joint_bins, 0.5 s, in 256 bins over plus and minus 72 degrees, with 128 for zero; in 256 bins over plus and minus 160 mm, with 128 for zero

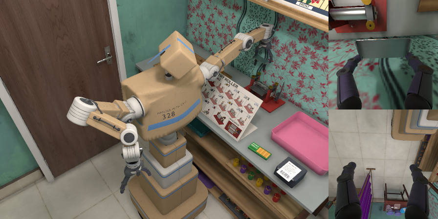R joints -13 134 16 133 -56 28 64, 274 -382 229, 0 0 -100, 0 100 0, 126, tips 0 -74 146, 0 74 147. L joints 11 112 -94 30 -18 70 70, -15 872 248, 0 18 -98, -100 1 0, 105, tips 0 62 147, 0 -59 147. Torso joints 503. Base. Camera 908 -671 1345, -58 42 -69, 60 80 -2

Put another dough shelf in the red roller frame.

129 128 128 129 128 128 128 255 128 128 128 128 128 128 129 127 127 126 129 129 128 181 128 128 128 128 128 128 128 178 128 128
